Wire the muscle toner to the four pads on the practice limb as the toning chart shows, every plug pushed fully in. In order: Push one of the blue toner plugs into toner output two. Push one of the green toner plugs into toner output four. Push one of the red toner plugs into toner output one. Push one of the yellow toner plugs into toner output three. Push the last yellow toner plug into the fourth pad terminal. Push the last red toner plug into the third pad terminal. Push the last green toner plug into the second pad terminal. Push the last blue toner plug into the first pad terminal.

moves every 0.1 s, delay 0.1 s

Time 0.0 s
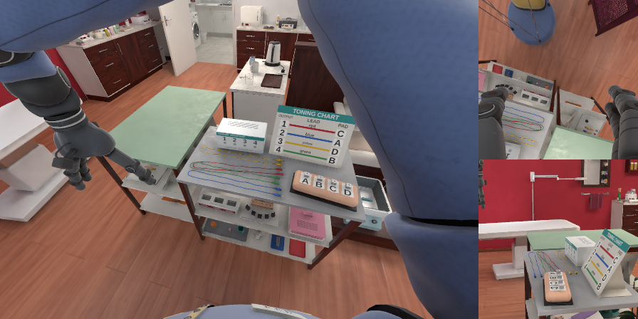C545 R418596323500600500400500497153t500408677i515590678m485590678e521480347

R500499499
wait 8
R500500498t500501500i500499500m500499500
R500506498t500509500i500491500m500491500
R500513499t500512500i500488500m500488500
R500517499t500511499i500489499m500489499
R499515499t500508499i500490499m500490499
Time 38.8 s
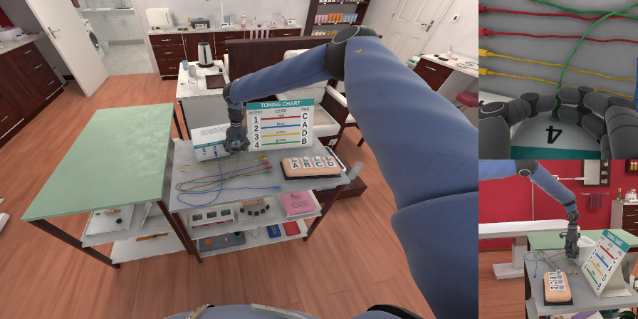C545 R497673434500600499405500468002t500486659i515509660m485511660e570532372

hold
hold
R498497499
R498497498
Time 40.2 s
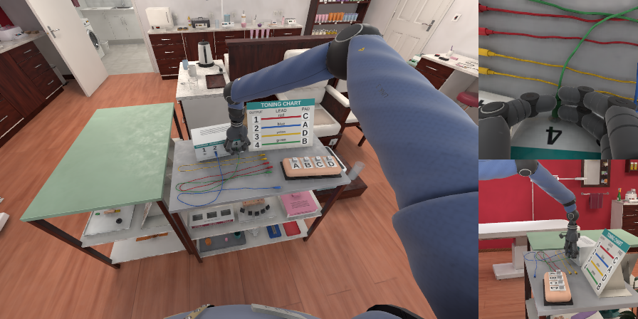C545 R498672433500600499406500465002t500486659i515509660m485511660e572533372

Re500507501
R499498500
hold
hold
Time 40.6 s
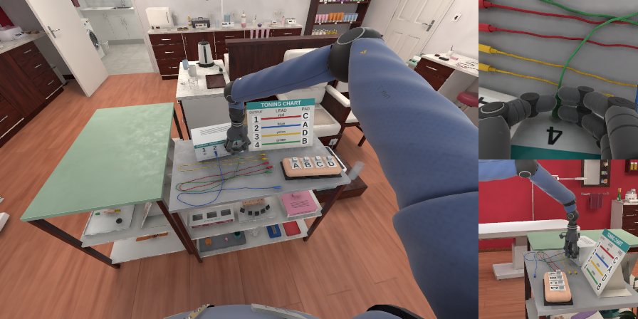C545 R498672433500600499407500463002t500486659i515509660m485511661e573534372

R499498501
R499499502500500499500
R498499503501500496500
R497498503503500493500
R496498503503500491500
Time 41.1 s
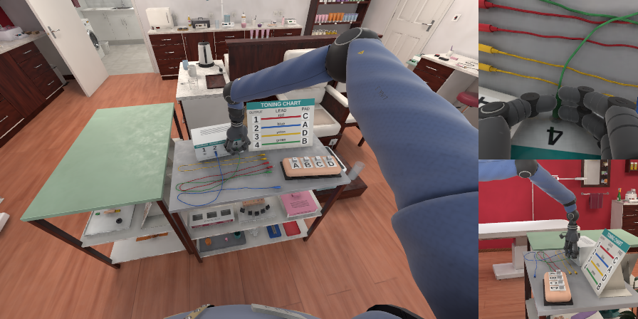C545 R498673434504600500407504462002t500486659i515509661m485511661e568533373

R497498504503500492500
R497498504501500498500
R498498505499500504500
R499498505498500508500
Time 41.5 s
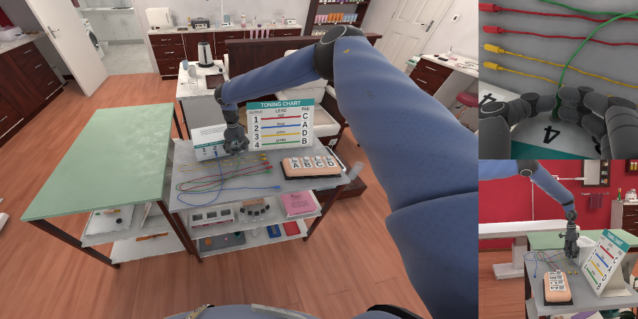C545 R498673435510599502408510463002t500486659i515509661m485511660e566533373

R499498505498500509500
R498498505
hold
hold
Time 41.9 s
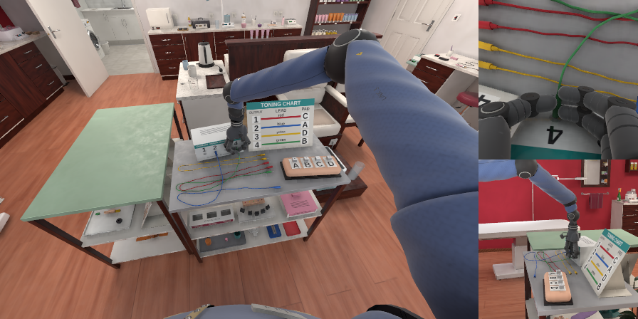C545 R498673436501600500407501463002t500486659i515509661m485511660e571535373

hold
R499498501500499501500
R499497501500498500500
R499497501501498496500
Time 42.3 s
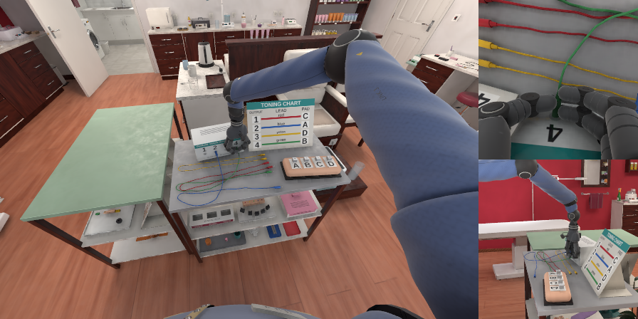C545 R498672436500600499407500462002t500486659i515509661m485511661e572535372

R498497501502499493500
R497498501503500491500
R497498502503500492500
R498497502501500499500
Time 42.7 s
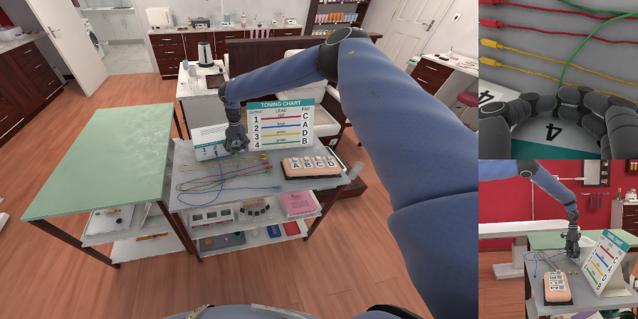C545 R498672436510599502408510461002t500486659i515509661m485511661e563533373

R499497502499500507500
R501498503497500511500
R501498503497500512500
R499498503499500506500
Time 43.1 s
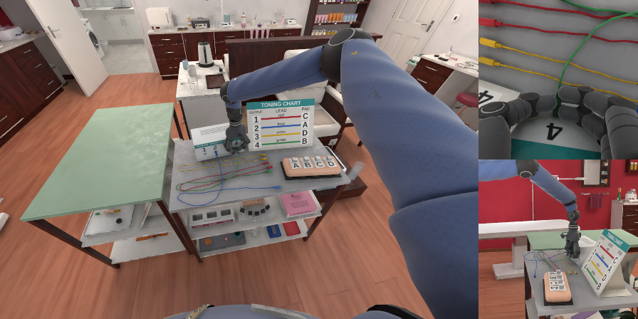C545 R498672436503600500408503461002t500486659i515509661m485511661e570535373

R497498503501500498500
hold
hold
hold
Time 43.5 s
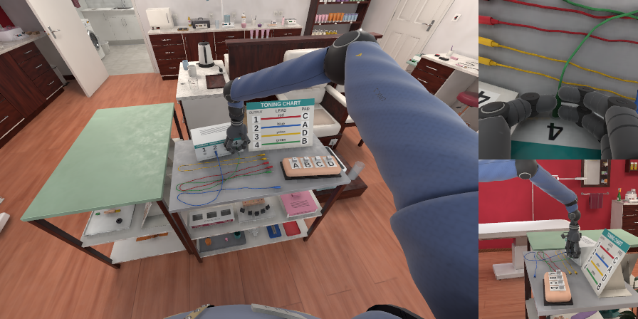C545 R498672436500600499408500461002t500486659i515509661m485511661e572535373

R500498501500499500500t500515490i500487492m500487492
R500498499t500510493i500492495m500492495e497498500
Rt500500498i500502498m500501498
R499497498t500493499i500509499m500508499
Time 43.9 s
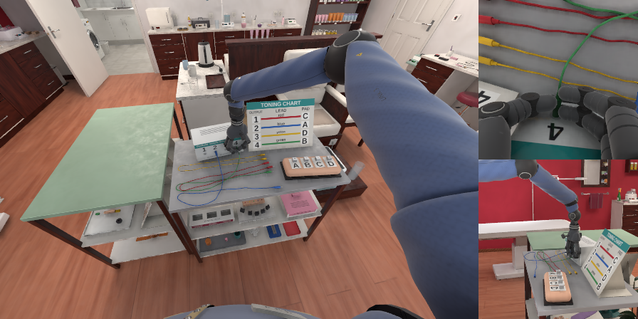C545 R498672436500600499408500461002t500486659i515509661m485511661e571534372

R498492499t500492500i500511500m500509500
R500485498500501500500
R509476492500508500500t500497500i500504500m500503500
R520472484500516500500
